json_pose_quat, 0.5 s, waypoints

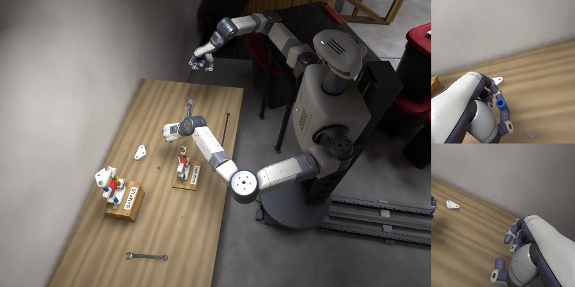R 533 -289 279, 10 31 -95, 98 -20 4, 15, tips 18 25 107, 17 68 108, 7 43 74, -10 40 66, -21 39 59. L 676 -48 130, 4 -37 -93, -100 2 -5, 4, tips 18 -32 107, 19 -59 108, 6 -45 63, -10 -42 56, -22 -42 51. Base. Camera 477 712 1157, 1 -56 -83, -100 4 -4
{"right": {"position": [0.533, -0.289, 0.279], "rotation": [0.088, -0.763, -0.626, -0.137], "gripper": 0.015, "thumb": [0.018, 0.025, 0.107], "index": [0.017, 0.068, 0.108], "middle": [0.007, 0.043, 0.074], "ring": [-0.010, 0.040, 0.066], "little": [-0.021, 0.039, 0.059]}, "left": {"position": [0.676, -0.048, 0.130], "rotation": [0.117, 0.683, -0.705, 0.151], "gripper": 0.004, "thumb": [0.018, -0.032, 0.107], "index": [0.019, -0.059, 0.108], "middle": [0.006, -0.045, 0.063], "ring": [-0.010, -0.042, 0.056], "little": [-0.022, -0.042, 0.051]}, "base": [0.000, 0.000, 0.000]}

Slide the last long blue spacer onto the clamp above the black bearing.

{"right": {"position": [0.533, -0.288, 0.279], "rotation": [0.088, -0.762, -0.626, -0.140], "gripper": 0.016, "index": [0.018, 0.069, 0.108]}, "left": {"position": [0.659, 0.033, 0.210], "rotation": [0.118, 0.677, -0.711, 0.149], "gripper": 0.001, "thumb": [0.019, -0.040, 0.103], "index": [0.020, -0.050, 0.104], "ring": [-0.011, -0.044, 0.055]}}
